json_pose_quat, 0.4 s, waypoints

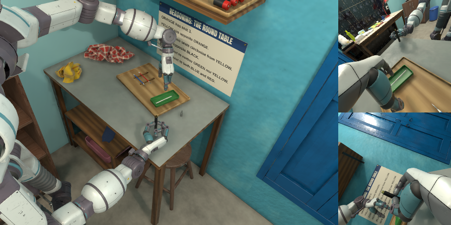R 570 193 105, 13 96 25, 99 -14 2, 0, tips 24 42 134, 27 68 136, 8 56 79. L 661 500 102, -10 9 -99, -12 99 10, 56, tips 21 -6 153, 21 -112 155, 9 -54 93. Base. Camera 368 -681 1110, 20 67 -72, 98 -20 8
{"right": {"position": [0.570, 0.193, 0.105], "rotation": [0.511, -0.459, -0.409, -0.601], "gripper": 0.000, "thumb": [0.024, 0.042, 0.134], "index": [0.027, 0.068, 0.136], "middle": [0.008, 0.056, 0.079]}, "left": {"position": [0.661, 0.500, 0.102], "rotation": [0.045, 0.065, -0.996, -0.050], "gripper": 0.056, "thumb": [0.021, -0.006, 0.153], "index": [0.021, -0.112, 0.155], "middle": [0.009, -0.054, 0.093]}, "base": [0.000, 0.000, 0.000]}

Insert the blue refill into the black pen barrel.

{"right": {"rotation": [0.511, -0.459, -0.408, -0.601], "thumb": [0.026, 0.052, 0.130], "index": [0.029, 0.057, 0.128]}, "left": {"position": [0.618, 0.541, 0.101], "rotation": [-0.047, -0.156, -0.982, -0.099], "gripper": 0.034, "thumb": [0.024, -0.022, 0.135], "index": [0.023, -0.097, 0.142]}}
